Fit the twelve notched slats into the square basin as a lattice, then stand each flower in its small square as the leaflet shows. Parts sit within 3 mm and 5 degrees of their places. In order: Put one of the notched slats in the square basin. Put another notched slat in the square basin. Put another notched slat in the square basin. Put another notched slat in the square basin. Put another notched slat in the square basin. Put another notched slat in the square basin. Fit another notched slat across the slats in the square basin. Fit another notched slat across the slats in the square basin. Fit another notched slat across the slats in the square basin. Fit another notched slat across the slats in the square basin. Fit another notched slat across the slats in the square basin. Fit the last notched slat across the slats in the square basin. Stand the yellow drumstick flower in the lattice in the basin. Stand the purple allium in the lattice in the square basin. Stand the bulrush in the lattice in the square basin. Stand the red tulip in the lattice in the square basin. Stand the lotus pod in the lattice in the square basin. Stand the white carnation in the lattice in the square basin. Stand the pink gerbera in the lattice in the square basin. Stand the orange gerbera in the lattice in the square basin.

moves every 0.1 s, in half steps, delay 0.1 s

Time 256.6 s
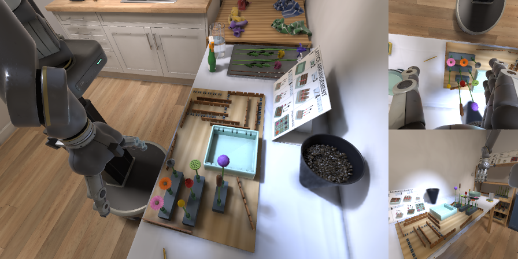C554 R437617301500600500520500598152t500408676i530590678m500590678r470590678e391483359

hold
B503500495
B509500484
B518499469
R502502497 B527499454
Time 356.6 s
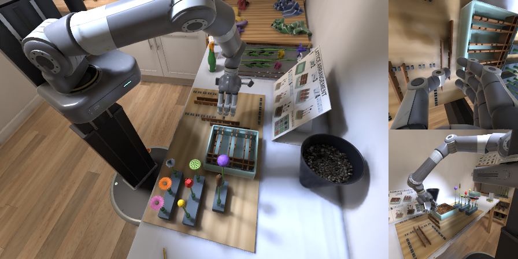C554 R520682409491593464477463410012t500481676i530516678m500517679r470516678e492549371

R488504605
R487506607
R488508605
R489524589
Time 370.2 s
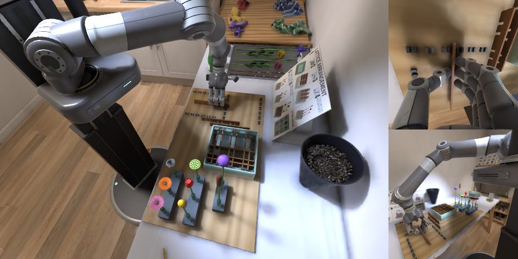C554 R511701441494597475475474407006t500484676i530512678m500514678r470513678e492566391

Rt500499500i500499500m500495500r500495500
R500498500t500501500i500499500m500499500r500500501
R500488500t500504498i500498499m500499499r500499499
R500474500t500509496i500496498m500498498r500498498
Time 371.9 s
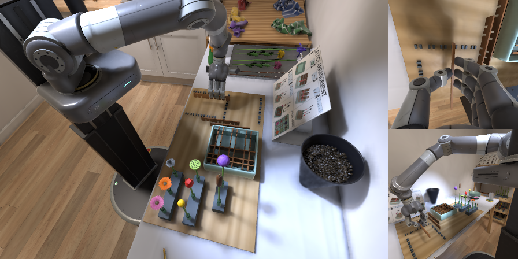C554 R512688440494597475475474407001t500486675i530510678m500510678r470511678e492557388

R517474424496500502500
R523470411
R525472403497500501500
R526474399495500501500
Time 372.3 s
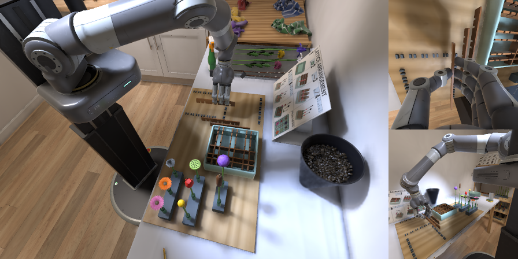C554 R517683422494596473475473407001t500486675i530510678m500510678r470511678e492550376

R524478398e492478432
R524482398495502501500e488480430
R528484395
R527490397495500501500
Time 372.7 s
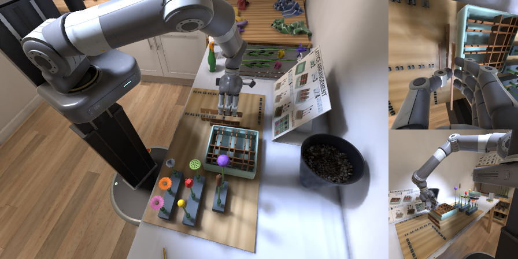C554 R522678400493595470475470408001t500486675i530510678m500510678r470511678e490544361

R527494397495500501500
R527500397495500501500
R524506398
R521516410496500500500e489516452
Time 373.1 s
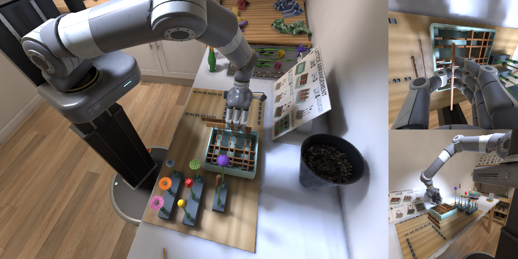C554 R528677377492594467476466409001t500486675i530510678m500510678r470511678e487542349

R518526427
R511530458
R505526484
R501516498498500499500
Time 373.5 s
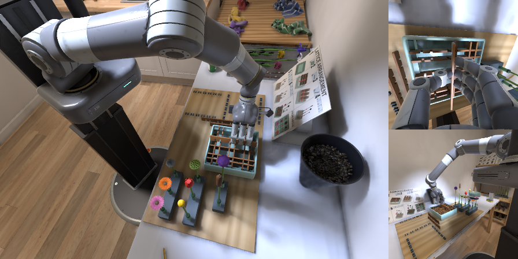C554 R531683363492594466475465410001t500486675i530510678m500510678r470511678e485547340

hold
R500502500
hold
hold
hold
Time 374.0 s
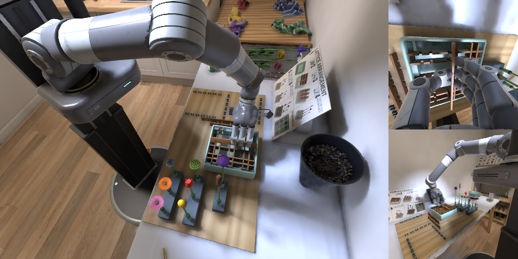C554 R532684363492593465475464410001t500486675i530510678m500510678r470511678e486549341

R498506499
R498512499
R500512500
R502510501
R501510503
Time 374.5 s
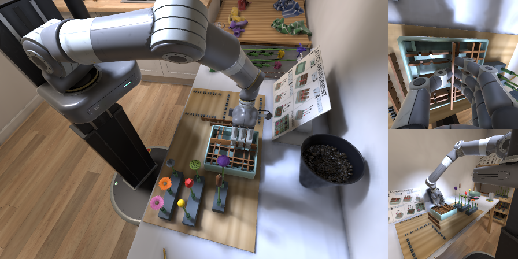C554 R531686363492593465475464410001t500486675i530510678m500510678r470511678e486550341

R500510504
R501508503
R502506501
R500504500
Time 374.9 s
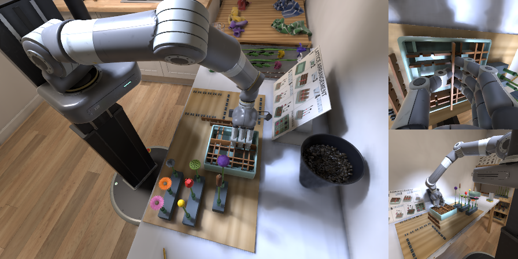C554 R532688363492593465475464410001t500486675i530510678m500510678r470511678e487552342

R500504500
hold
R500502500
hold
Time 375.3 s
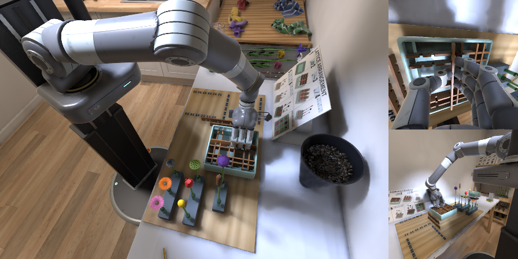C554 R532689364492593465475464410001t500486675i530510678m500510678r470511678e487553342

hold
R500502500500502500500t500504498i500498499m500498499r500497499
Rt500501500i500499500m500499500r500499500
R500502500500500500500t500498500i500502500m500502500r500502500
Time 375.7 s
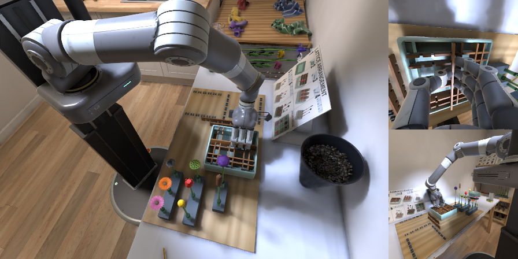C554 R532689364491593465475464410001t500486675i530510678m500510678r470511678e487553342

Rt500497500i500503500m500503500r500503500
Rt500496500i500504500m500504500r500504500
Rr500504500
Rt500499500r500504500
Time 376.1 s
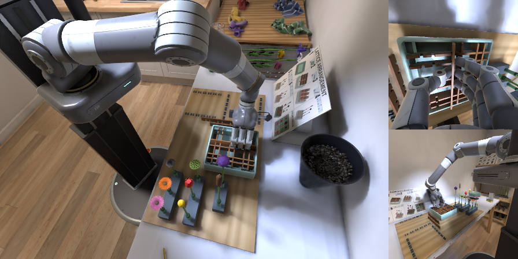C554 R532690364491593465475464410006t500483676i530512678m500513678r470513678e487553342

Ri500502500m500502500
R499496497i500502500m500502500
R497494493t500499500
R498488492
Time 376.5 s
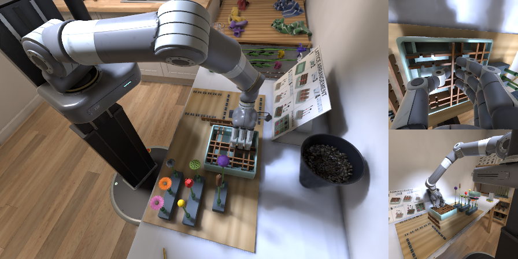C554 R532689363491593465475464410010t500482676i530515678m500515678r470516678e487553342

R498482492i500501500
R498470499
R496458507
R493462531
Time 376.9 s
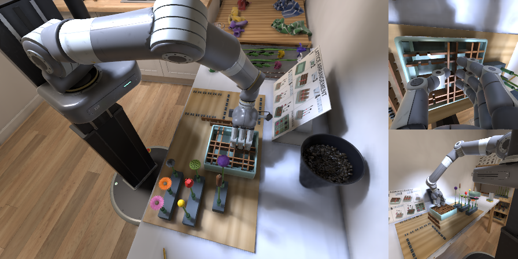C554 R531685362492593465475464410012t500481676i530516678m500516678r470517678e486549341

R487484564
R483502590499498502500e519508553
R481508598e521516562
R481508598499500502500e519518565
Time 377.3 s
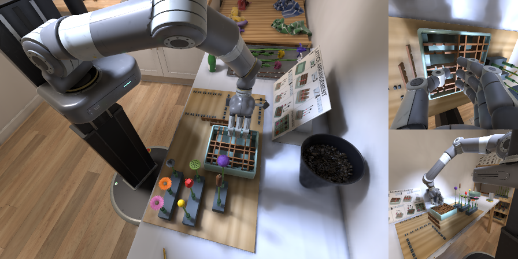C554 R529681375492593465476464410012t500481676i530516678m500516678r470517678e487546348

R481508598499500502500
R481510598
R480514595499498502500
R483526579
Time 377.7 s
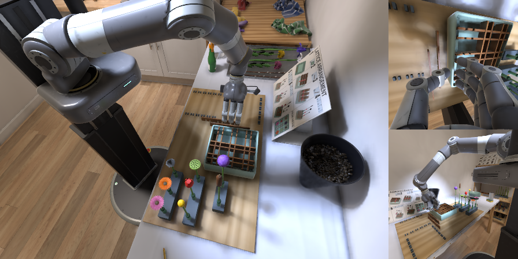C554 R524683397491593464476463410012t500481676i530516678m500516678r470517678e491549363

R488548547
R493554519
R498540503
R500522500
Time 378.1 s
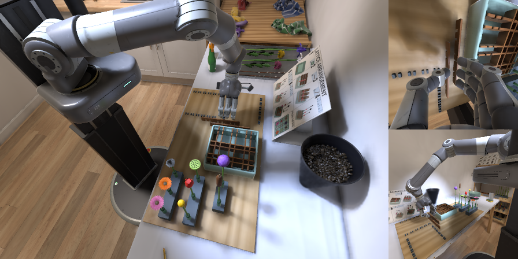C554 R522692408490593463477462410012t500481676i530516678m500516678r470517678e493558374

R500510500
R500504500
hold
hold
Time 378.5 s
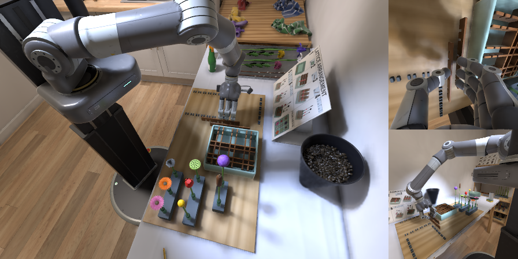C554 R522695409491593464477463410012t500481676i530516678m500516678r470517678e493560374

hold
R498510499
R496520500
R496522502498500499500
R501520503
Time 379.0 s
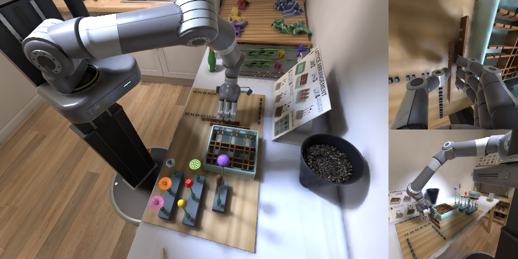C554 R521697409490593464477463410012t500481676i530516678m500516678r470517678e493562374

R501518503
R498516503
hold
hold
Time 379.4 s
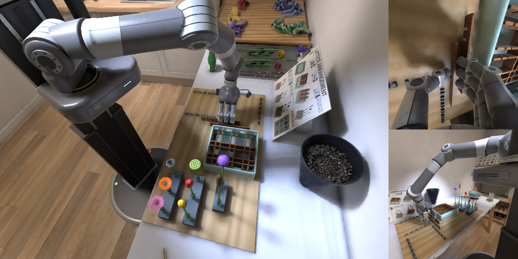C554 R521702409491592463477462410012t500481676i530516678m500516678r470517678e494565377

hold
R501500498
Rt500504500i500495500m500495500r500497500
R500500500t500505500i500494500r500496500
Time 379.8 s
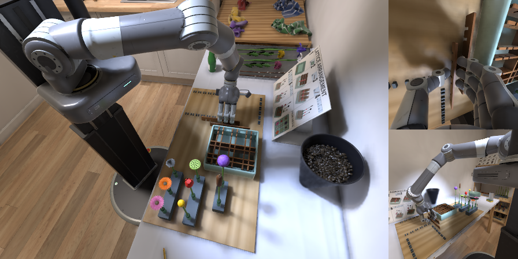C554 R521702409491593463477462410012t500481676i530516678m500516678r470517678e494565376

Rt500505500m500495500r500496500
Rt500505500i500494500m500494500r500496501
Rt500505500i500495500m500495500r500496501
Rt500500499i500499500m500499500r500495500
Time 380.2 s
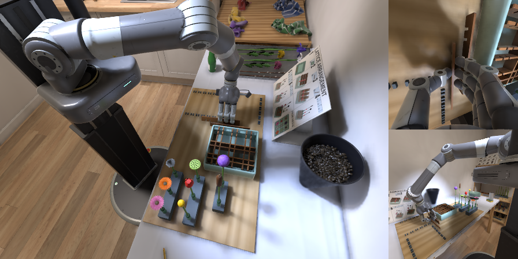C554 R521702409491593463477462410002t500486676i530511679m500511679r470513678e494565376

R500498500t500502499i500498499m500498499r500499499
R500488500t500506497i500496498m500496498r500498498e501498491
R500474500t500510496i500494498m500495498r500497498e500486488
R501458503t500512495i500494497m500494497r500495498
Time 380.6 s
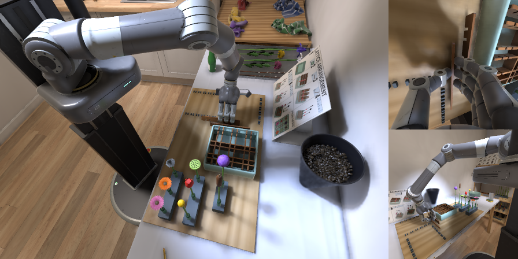C554 R521701409491593463477462410002t500485676i530510679m500510679r470511678e494565376

R500452504
R501458505
R501470503t500510496i500495498m500494498
R501484503
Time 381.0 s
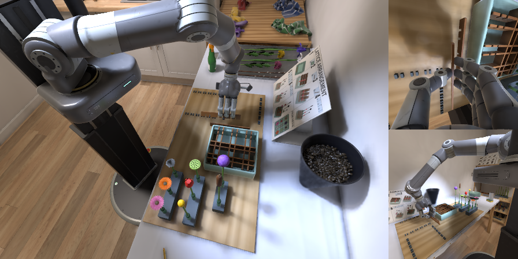C554 R522691410491593463477462410000t500486676i530509678m500510678r470511678e493558374

R499494502
R500498500
hold
hold
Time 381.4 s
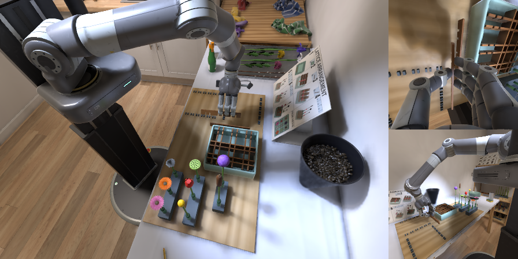C554 R522689411491593463477462410000t500486676i530509678m500510678r470511678e493556374

hold
R504492489
R508482475
R514468457502502501500
R518460443
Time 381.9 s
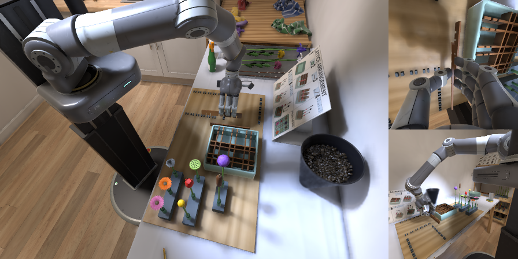C554 R523687408491593463477462410000t500486676i530509678m500510678r470511678e493554372

R524460426501502498500
R528466414501502498500
R530476406503502499500
R529490408502502501500e486496433
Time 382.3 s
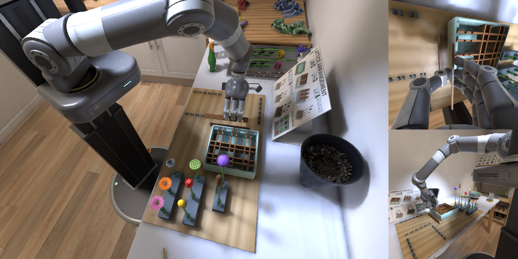C554 R528679392491593465475464410000t500486676i530509678m500510678r470511678e490546360

R527510420500504500500
R520528440
R511532467
R504526489
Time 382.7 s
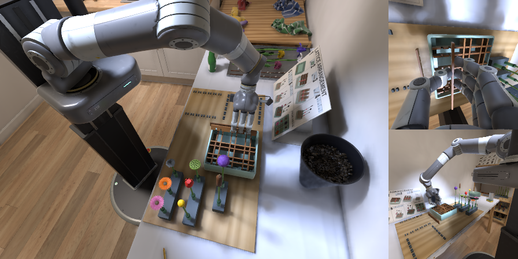C554 R534681375490594466473465410000t500486676i530509678m500510678r470511678e488548349

R501516498
hold
hold
hold
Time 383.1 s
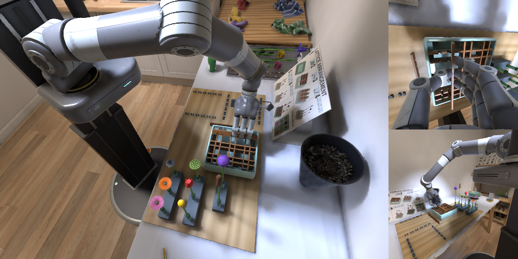C554 R534684373491593466473464410000t500486676i530509678m500510678r470511678e489551348

R499506502
R500512500501500498500
R500514500
R500512500
